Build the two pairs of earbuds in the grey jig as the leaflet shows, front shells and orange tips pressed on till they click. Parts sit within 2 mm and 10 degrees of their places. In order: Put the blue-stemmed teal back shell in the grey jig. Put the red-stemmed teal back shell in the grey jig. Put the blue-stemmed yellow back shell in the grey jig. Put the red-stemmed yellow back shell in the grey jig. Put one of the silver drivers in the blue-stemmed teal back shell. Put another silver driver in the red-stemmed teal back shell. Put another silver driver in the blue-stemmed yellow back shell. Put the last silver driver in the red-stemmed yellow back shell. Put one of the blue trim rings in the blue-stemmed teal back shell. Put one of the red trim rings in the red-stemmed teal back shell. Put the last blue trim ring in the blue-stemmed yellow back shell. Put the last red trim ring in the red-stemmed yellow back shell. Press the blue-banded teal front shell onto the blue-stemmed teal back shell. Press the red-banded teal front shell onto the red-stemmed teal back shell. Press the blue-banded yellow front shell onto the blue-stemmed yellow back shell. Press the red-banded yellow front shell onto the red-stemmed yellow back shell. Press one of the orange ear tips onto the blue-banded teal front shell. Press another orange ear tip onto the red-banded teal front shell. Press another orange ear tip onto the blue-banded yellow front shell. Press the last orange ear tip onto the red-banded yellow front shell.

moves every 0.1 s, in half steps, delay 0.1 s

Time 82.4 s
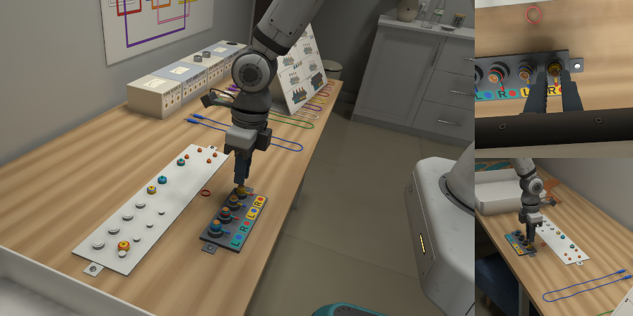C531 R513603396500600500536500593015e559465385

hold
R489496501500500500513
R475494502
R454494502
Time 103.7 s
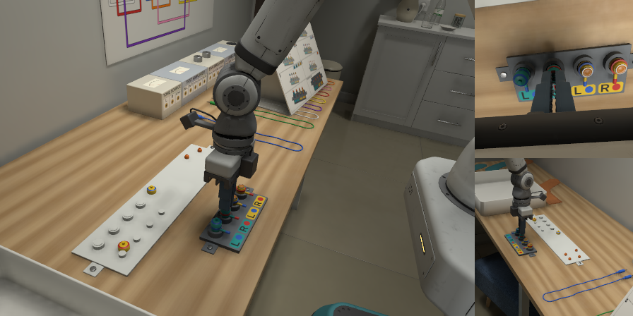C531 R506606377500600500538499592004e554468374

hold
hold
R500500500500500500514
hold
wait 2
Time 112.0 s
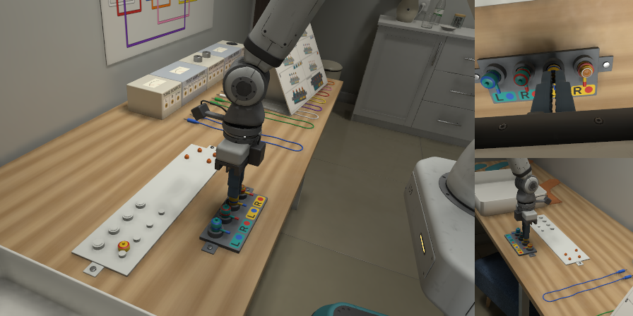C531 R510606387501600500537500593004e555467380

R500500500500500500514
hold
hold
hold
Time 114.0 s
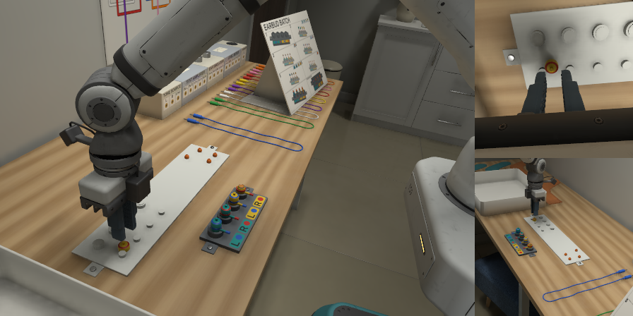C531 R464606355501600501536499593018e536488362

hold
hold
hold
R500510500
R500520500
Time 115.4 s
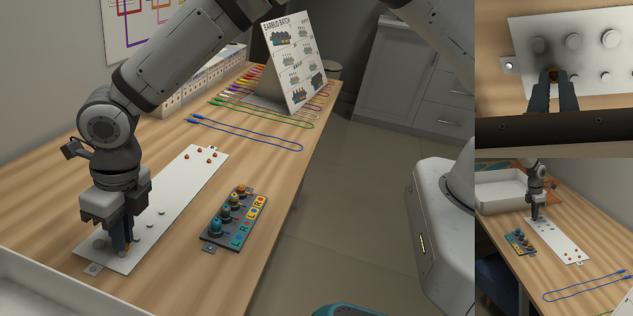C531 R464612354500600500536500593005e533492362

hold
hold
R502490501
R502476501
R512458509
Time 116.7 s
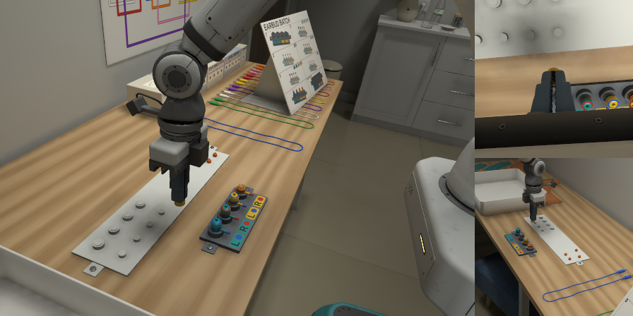C531 R487599374500600500536500593004e549472372

R579500570
R577500568
R574500565
R559504552
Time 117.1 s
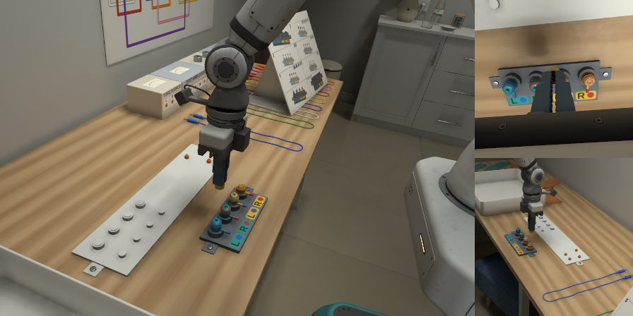C531 R506599390500600500536500593004e559464382

R539510533
R518512517
R507506506
hold
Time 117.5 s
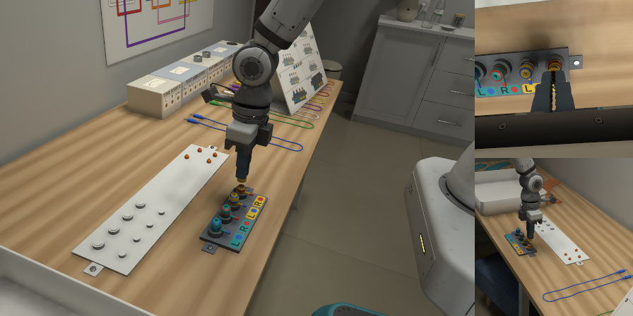C531 R514601397500600500536500593004e561463385

hold
R500500500
R500506500
R500516500
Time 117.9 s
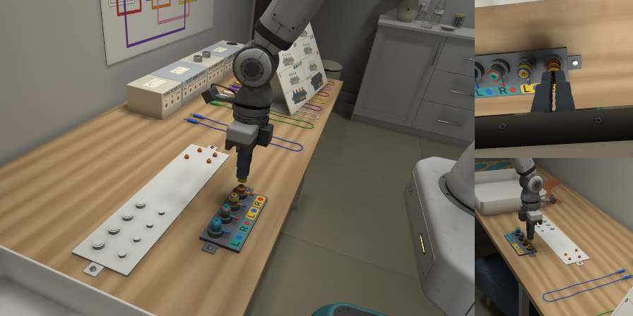C531 R514601397500600500536499593004e561463385

R500518500
R500514500
R502512501
R502512501
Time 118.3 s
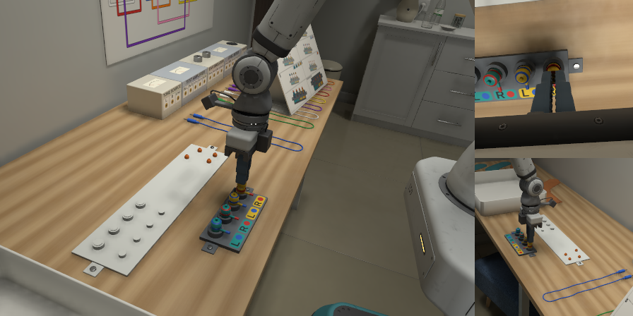C531 R514605397501600500536499593004e558466386

R500510500
R500510500
R500512500
R500516500
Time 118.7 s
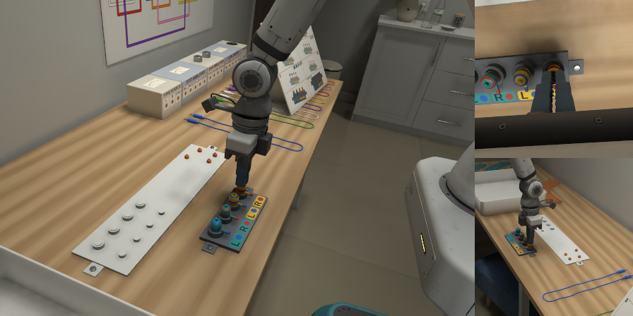C531 R514606397500600500536500593004e557466386

hold
hold
R502510501
R502504501
R502500501
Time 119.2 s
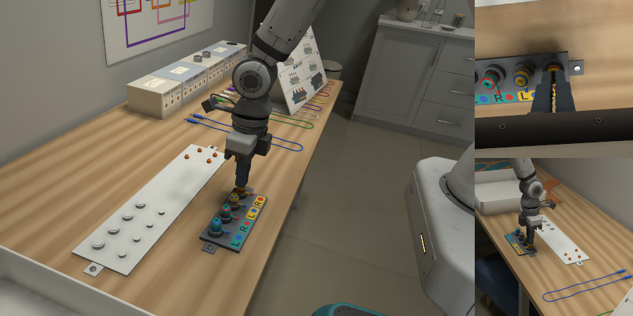C531 R514606397500600500536500593004e557466386

R502496499
hold
R500496500
hold
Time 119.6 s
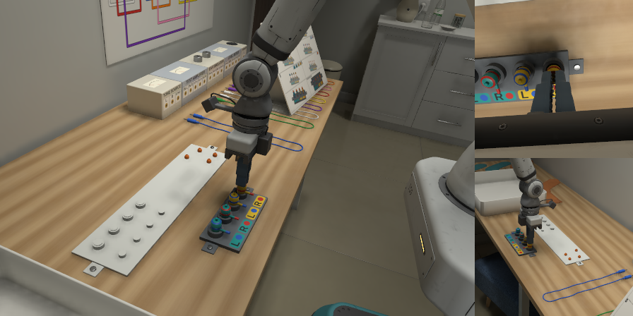C531 R514606396500600500536500593004e558466386

hold
R498502499500498500500
hold
R498502499
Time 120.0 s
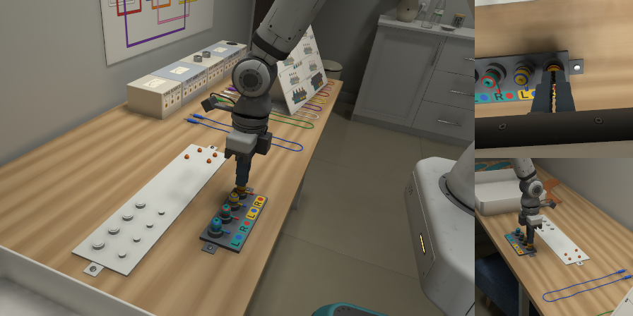C531 R514606396501600500535499594004e557466386

hold
hold
R500500500500500500516
hold
hold
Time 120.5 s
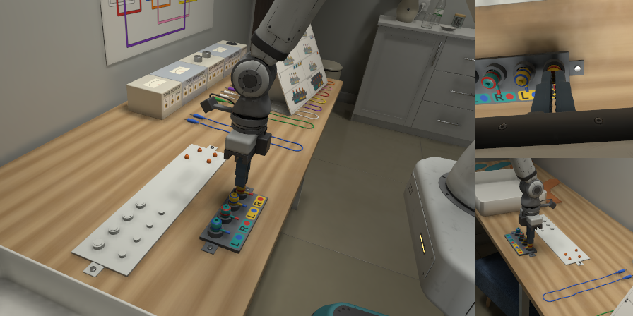C531 R513606396501600500535499594012e557466386

hold
hold
hold
R498492506
R495478511
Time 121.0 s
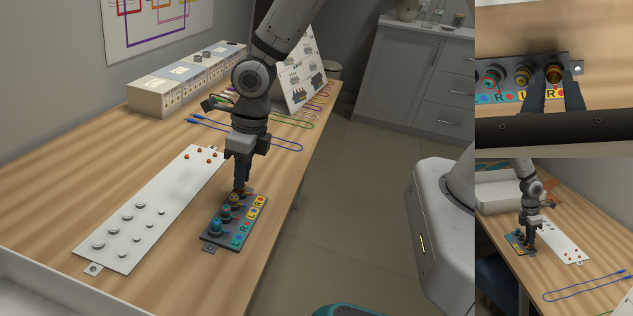C531 R513605397501600500535499594020e558466386

R482474530
R464482559
R449494584
R440498594
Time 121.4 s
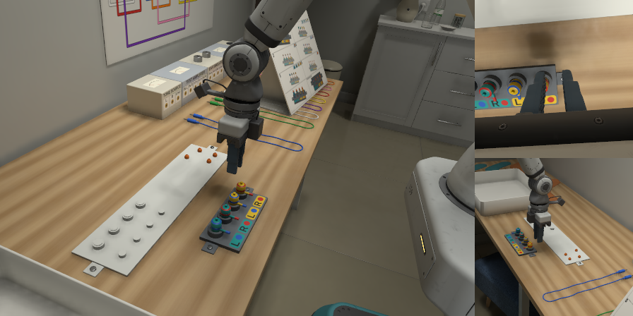C531 R508602406501600500535500594020e558466389

R443506591
R447516583
R460526566
R478530538501502502500
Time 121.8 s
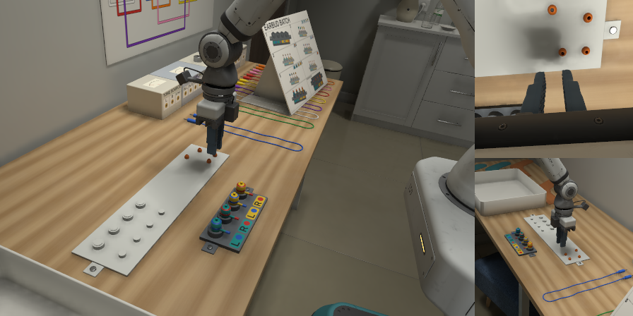C531 R496605426501600500535500593020e552476401

R493524513
R498512501
hold
hold
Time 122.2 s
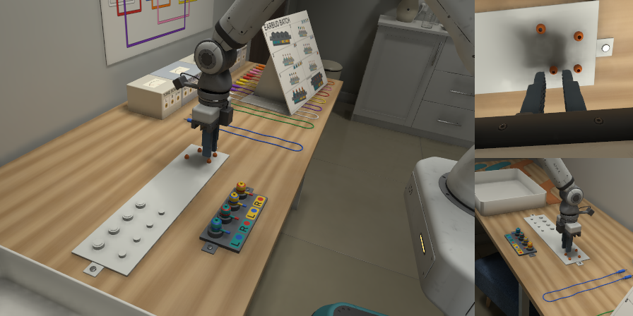C531 R494608428500600500536500593020e550479403

hold
R500510500
R500520500
R500524500
R501524498
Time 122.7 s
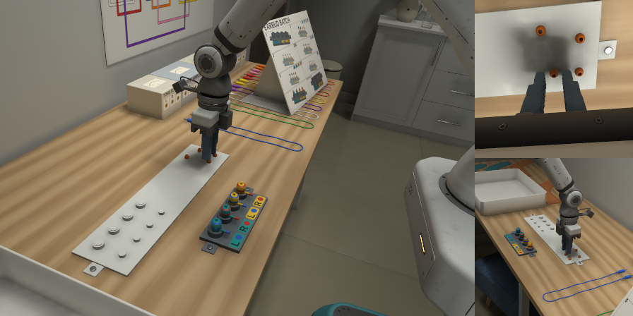C531 R494611428500600501536500593020e549480403

R501518498
R500510500
hold
hold
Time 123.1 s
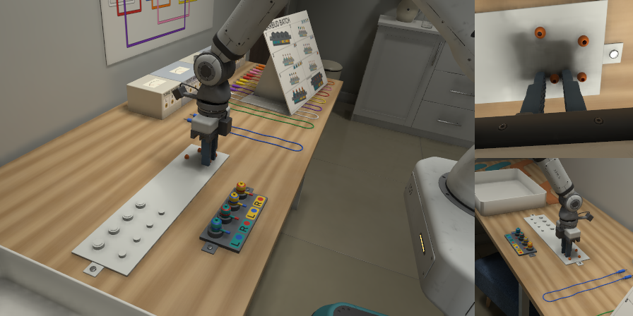C531 R494614428500600501536500593020e547483404

hold
R500500500501500498489
hold
R500500500500500500500
hold
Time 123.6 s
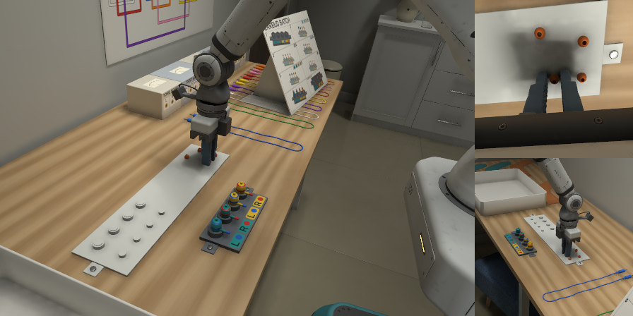C531 R494614428501600501536499593011e547483404

R502500501500500500497
hold
R500492500
R500476500
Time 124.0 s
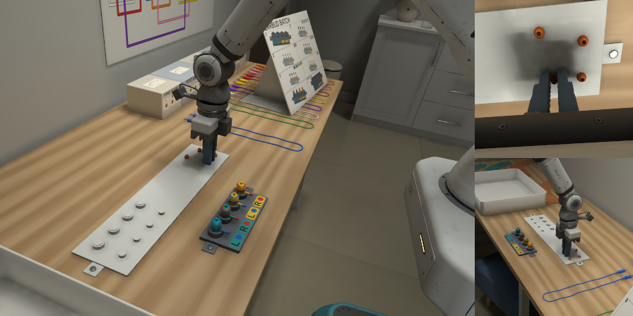C531 R495614428501600501536499593008e547483404

R501456488
R505440472
R508440446
R510454422
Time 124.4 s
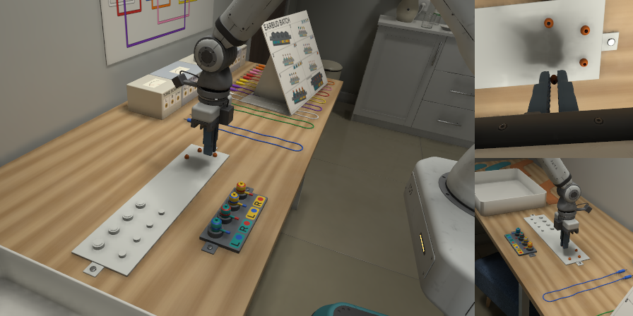C531 R495603422500600501536499593008e552475398

R512472406
R514488398
R515496396498500499500
R515498396
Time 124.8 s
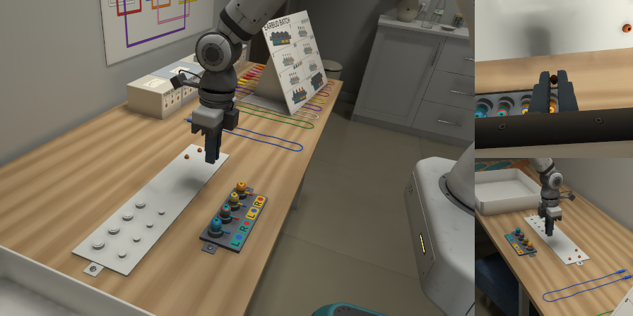C531 R497599403500600501536499593008e554469389

R516500399
R514500398
R514500400
R513502408
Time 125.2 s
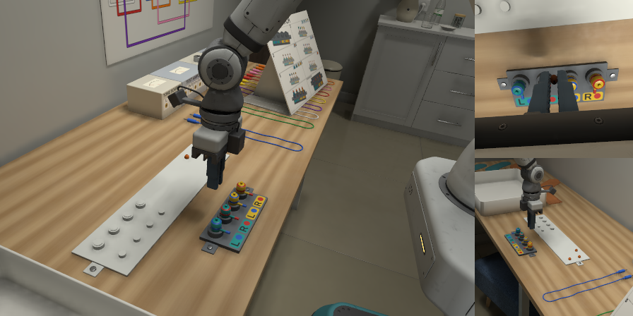C531 R501599379501600501536499593008e556466375

R510504428
R506510452
R503510474
hold
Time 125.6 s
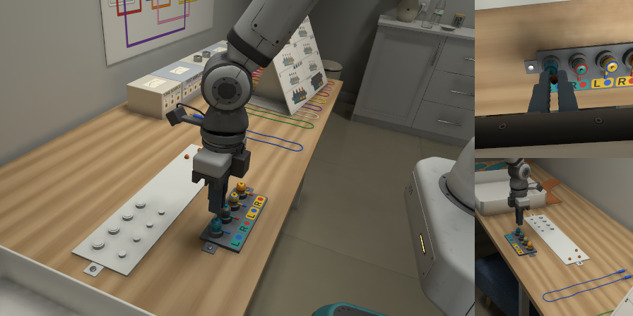C531 R502601368501600501536499593008e556466369

hold
hold
R500510500
R501520498
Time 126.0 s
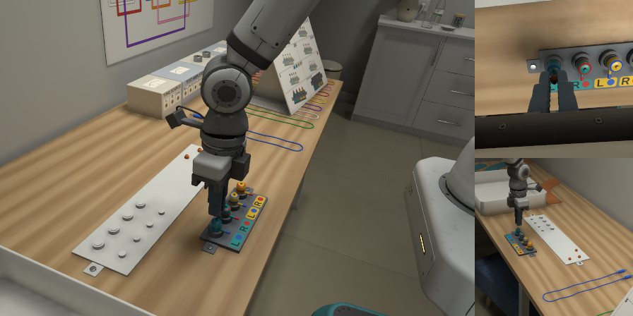C531 R502602367500600500536500593008e555467369

R501520498
R501512498
R500508500
R500510500
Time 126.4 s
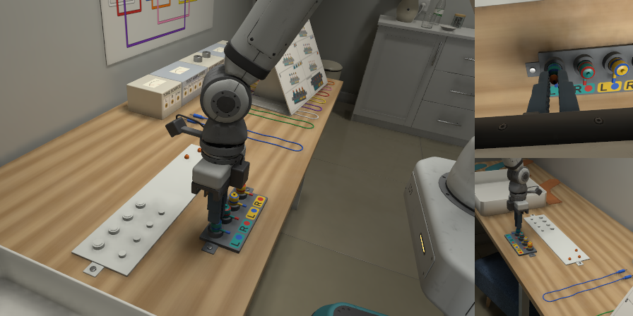C531 R502605367501600500536500593010e553468368

R500510500
R502510501
hold
hold
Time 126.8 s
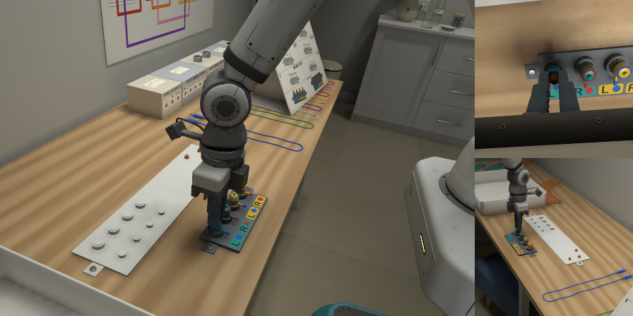C531 R502606367500600500536500593010e552469368

hold
R500500500
R500496500
R500496500
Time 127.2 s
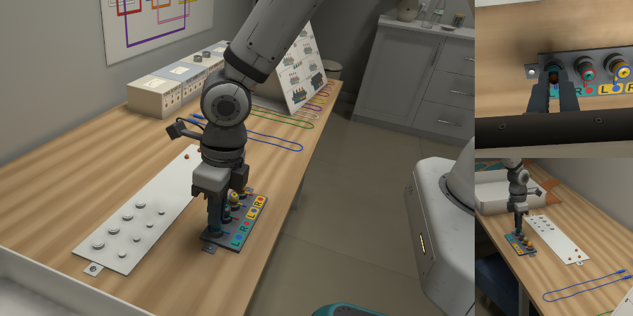C531 R502606367501600500536500593010e552469369

hold
hold
R500498500500500500497
hold
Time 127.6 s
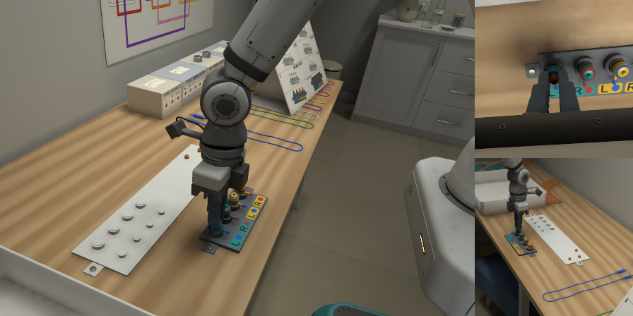C531 R502605367501600500536500593010e552469369

R500500500
R499504502500502500500
hold
hold
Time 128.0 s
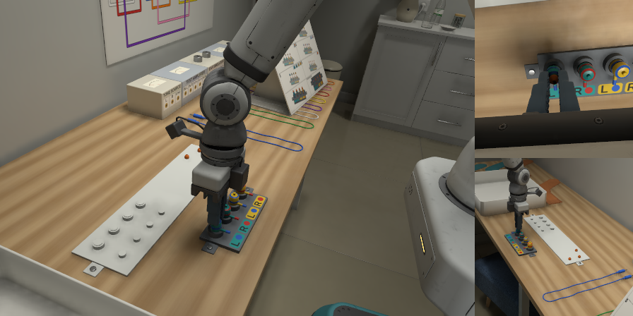C531 R502606367501600500537500593010e552469369

hold
hold
hold
R502500501500500500509
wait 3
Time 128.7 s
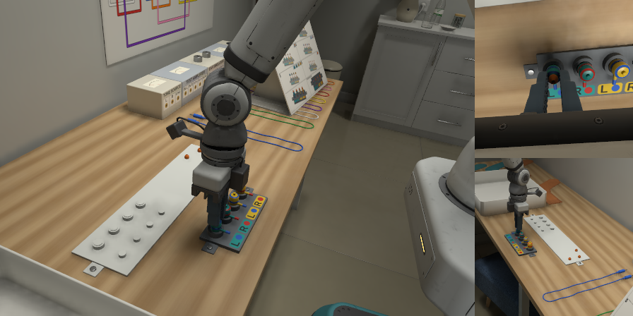C531 R502606367501600500537500593019e552469369

R498490501
R497476503
R492472525
R481478557
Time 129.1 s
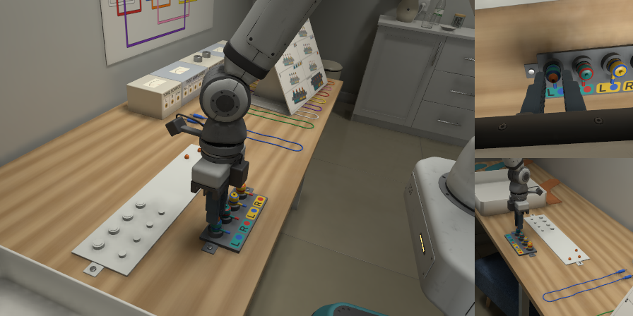C531 R502603368500600500537500593019e554467370

R472488586
R467496597
R466498601
R465500603
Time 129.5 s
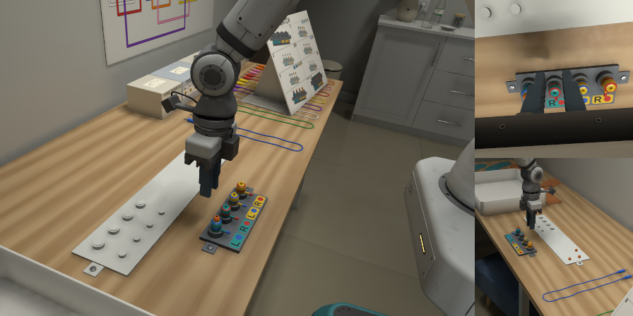C531 R497601384501600500537500593019e553469378

R465500603
R464500600
R466500601502498501500
R466500601
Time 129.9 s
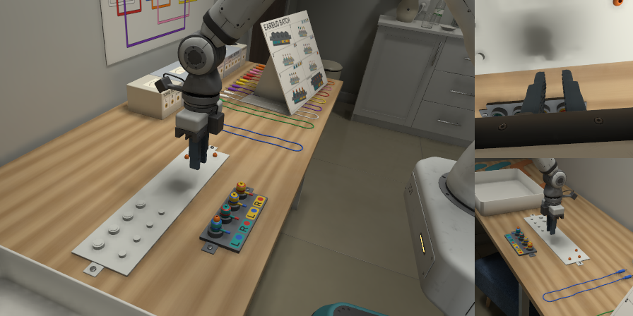C531 R489601405501600500537500593019e550474389

R467508597
R470522585
R478532562
R490534532
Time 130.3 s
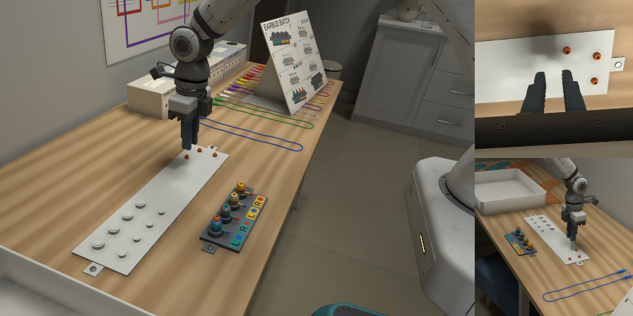C531 R482603426501600500536500593019e546482400

R497524512
R499510502
hold
hold
